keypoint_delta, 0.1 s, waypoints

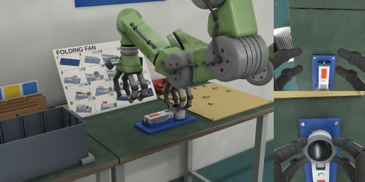R 143 485 1299, -1 100 0, 55 1 -84, 40, tips 19 -27 145, 18 29 146, -18 29 146, -18 -27 145. L -36 396 1155, -3 100 -1, -55 0 84, 60, tips 19 38 138, 18 -38 139, -18 -38 139, -18 38 138. Base. Camera 1327, -1 31 95, 100 3 0

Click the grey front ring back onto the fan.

R499501500505499496499499504t500499500i500500500r500499501 L500500501501501496496500503t500499500i500500500m500500500r500500500 B500500500
